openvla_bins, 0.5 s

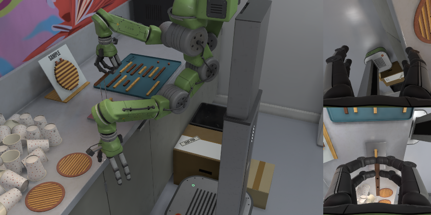R -243 -165 1589, 3 83 56, 92 20 -35, 0, tips 18 -8 130, 18 5 130, -18 11 131, -18 -11 131. L -179 226 1275, 3 83 56, -60 -44 67, 126, tips 18 74 147, 18 -74 147, -18 -74 147, -18 74 147. Base. Camera 940, -3 -83 -56

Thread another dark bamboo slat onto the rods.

126 136 134 128 128 128 1 128 128 128 128 128 128 128 128 128 128 128 128 128 128 128 128 128 128 255 128 128 128 128 128 128 128 128 128 128 128 128 128 128 128
